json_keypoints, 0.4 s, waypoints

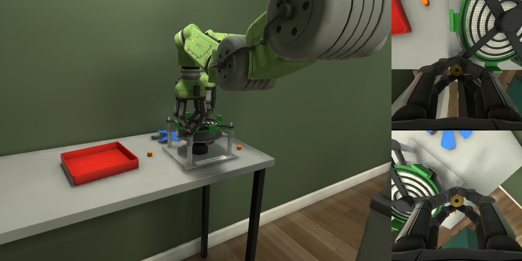R 608 -66 962, 0 0 -100, 57 -82 0, 0, tips 19 -6 145, 18 7 146, -18 6 146, -18 -6 146. L 456 110 963, 0 0 -100, -10 -99 0, 0, tips 19 4 145, 18 -6 146, -18 -6 146, -18 6 146. Base. Camera -171 515 1205, 78 -53 -32, -56 -83 2
{"right": {"points": [607.6, -66.0, 1082.5, 602.1, -58.0, 962.5, 613.5, -74.4, 962.5], "thumb": [18.8, -6.0, 145.4], "index": [18.4, 7.2, 146.0], "middle": [-18.4, 6.4, 146.0], "ring": [-18.4, -6.4, 146.4]}, "left": {"points": [456.1, 109.6, 1083.3, 455.2, 99.8, 963.3, 457.3, 119.7, 963.3], "thumb": [19.5, 3.6, 145.4], "index": [18.4, -5.8, 146.2], "middle": [-18.4, -6.0, 146.0], "ring": [-18.4, 6.4, 145.9]}, "base": [0.0, 0.0, 0.000]}

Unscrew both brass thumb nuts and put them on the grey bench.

{"right": {"points": [606.7, -66.0, 1084.7, 601.2, -58.0, 964.7, 612.5, -74.5, 964.8], "thumb": [18.4, 0.1, 142.6], "index": [18.4, -5.1, 140.5], "middle": [-18.4, -5.8, 140.2], "ring": [-18.4, 5.8, 140.6]}, "left": {"points": [455.7, 108.7, 1086.1, 454.8, 98.9, 966.1, 457.0, 118.8, 966.1], "thumb": [18.5, -0.9, 142.9], "index": [18.4, 4.3, 141.7], "middle": [-18.4, 4.0, 141.5], "ring": [-18.4, -3.6, 141.5]}}
